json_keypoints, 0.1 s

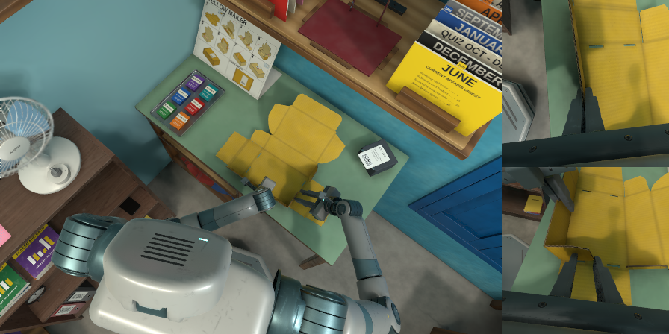R 490 -201 60, 23 60 -76, 95 -32 3, 30. L 486 -30 22, 41 14 -90, 89 -29 35, 3. Base. Camera 90 -107 1369, 33 10 -94, 30 -96 0
{"right": {"points": [463.3, -273.9, 151.6, 467.0, -193.4, 59.2, 513.9, -209.3, 60.6]}, "left": {"points": [437.7, -46.7, 130.4, 496.3, -33.4, 25.9, 476.3, -26.8, 17.9]}, "base": [0.0, 0.0, 0.000]}

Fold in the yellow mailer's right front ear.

{"right": {"points": [468.5, -229.3, 147.6, 469.9, -148.2, 55.8, 516.8, -164.1, 55.8]}, "left": {"points": [438.3, -45.4, 127.2, 494.5, -32.3, 21.5, 476.7, -26.4, 14.6]}}
